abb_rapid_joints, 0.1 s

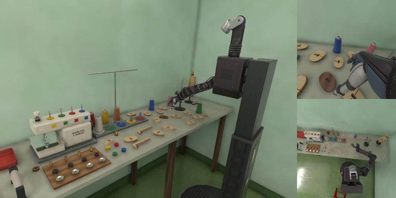R joints 49 42 -83 103 9 -64 122, 525 -109 101, 26 38 -89, 84 -55 1, 51, tips 12 -4 104, 13 82 105, 5 37 62, -9 34 56, -18 33 50. Torso joints 757. Base. Camera -308 1131 625, 63 -72 -30, -74 -67 5
MoveAbsJ [48.5,41.7,-82.7,103.5,8.5,-64.1,122.1], vmax, fine, tool0;
g_MoveTo 51.1;
Set_thumb [12.5,-4.1,104.3];
Set_index [12.5,82.4,105.4];
Set_middle [5.1,36.7,62.3];
Set_ring [-8.7,34.1,55.8];
Set_little [-17.6,32.6,50.0];
Set_torso [756.9];
Set_base [0.0,0.0,0.0];

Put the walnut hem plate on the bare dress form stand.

MoveAbsJ [44.2,30.2,-82.2,92.5,2.2,-71.9,130.5], vmax, fine, tool0;
g_MoveTo 51.0;
Set_thumb [12.5,-4.2,103.9];
Set_index [11.9,82.6,105.0];
Set_middle [5.1,36.6,62.3];
Set_ring [-8.8,34.1,56.0];
Set_little [-17.3,32.6,49.9];
Set_torso [755.8];
Set_base [0.1,0.2,0.0];
